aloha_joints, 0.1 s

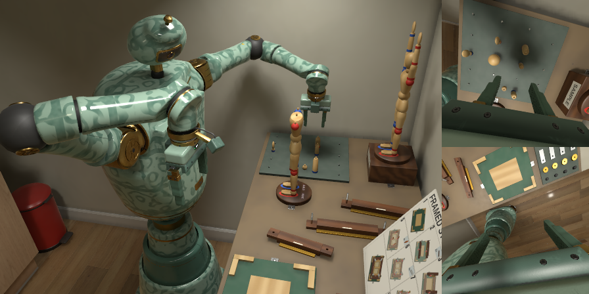R joints 7 127 25 131 164 -99 77, 299 -289 407, 1 1 -100, -1 -100 -1, 110. L joints 108 73 -113 97 -121 96 -87, 443 465 175, -2 9 -100, 99 13 -1, 57. Torso joints 354. Base. Camera 665 -896 953, -36 76 -54, 92 38 -7
[1.878, 1.268, -1.981, 1.691, -2.118, 1.676, -1.522, 0.52, 0.119, 2.209, 0.443, 2.282, 2.861, -1.732, 1.347, 1.00, 0.354, 0.000, 0.000, 0.000]

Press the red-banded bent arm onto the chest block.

[1.762, 1.281, -1.966, 1.530, -2.008, 1.503, -1.624, 0.52, 0.119, 2.210, 0.443, 2.282, 2.862, -1.732, 1.347, 1.00, 0.354, 0.000, 0.000, 0.000]
